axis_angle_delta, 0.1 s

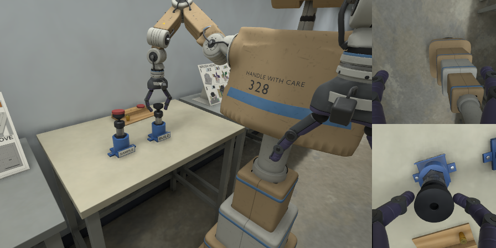R 132 -514 155, 0 0 -100, 93 -37 0, 54, tips 0 -36 146, 0 35 147. L 368 178 309, 0 0 -100, 0 -100 0, 126, tips 0 75 146, 0 -74 147. Base. Camera 701 190 506, -66 -61 -43, -69 72 4

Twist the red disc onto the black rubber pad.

right position: -0.1 -0.2 3.6; rotation: 0.01 0.01 1.00 6.0; gripper: 6.1; thumb: 0.0 -0.4 0.0; index: 0.0 0.4 0.0
left position: 0.0 0.1 0.0; rotation: -0.89 -0.44 0.13 0.1
base: 0.0 0.0 0.0
